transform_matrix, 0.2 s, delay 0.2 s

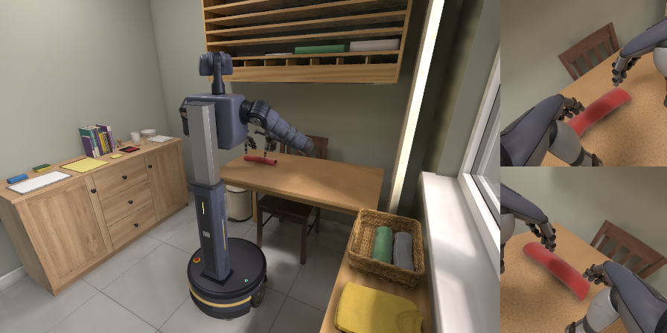R 499 -69 172, 2 21 -98, 99 15 5, 88, tips 14 -5 124, 21 98 126, 4 98 125, -12 99 122, -28 99 105. L 503 69 172, 2 -21 -98, -98 20 -6, 88, tips 15 5 125, 21 -98 125, 4 -99 126, -13 -98 122, -27 -95 107. Base. Camera -1073 -804 788, 81 45 -39, 48 -88 -3
right matrix: -0.153 0.988 0.020 0.499 0.967 0.146 0.207 -0.069 0.201 0.051 -0.978 0.172; gripper: 0.088; thumb: 0.014 -0.005 0.124; index: 0.021 0.098 0.126; middle: 0.004 0.098 0.125; ring: -0.012 0.099 0.122; little: -0.028 0.099 0.105
left matrix: -0.208 -0.978 0.016 0.503 -0.958 0.200 -0.208 0.069 0.200 -0.059 -0.978 0.172; gripper: 0.088; thumb: 0.015 0.005 0.125; index: 0.021 -0.098 0.125; middle: 0.004 -0.099 0.126; ring: -0.013 -0.098 0.122; little: -0.027 -0.095 0.107
base: 0.000 0.000 0.000

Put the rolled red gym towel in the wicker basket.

right matrix: -0.153 0.988 0.023 0.538 0.968 0.145 0.207 -0.053 0.201 0.054 -0.978 0.154; gripper: 0.087; thumb: 0.015 -0.004 0.124
left matrix: -0.214 -0.977 0.007 0.543 -0.955 0.208 -0.211 0.085 0.205 -0.052 -0.978 0.155; ring: -0.013 -0.099 0.122; little: -0.027 -0.099 0.105
